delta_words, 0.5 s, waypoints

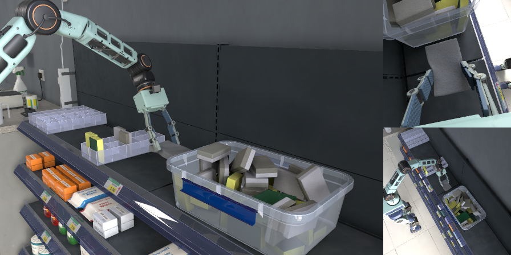R -83 348 1050, 34 87 -36, -74 1 -68, 67. Camera 480, 0 27 96, 100 -1 0

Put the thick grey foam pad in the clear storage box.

R right 45 up 94 near 75 cw 1 close 1
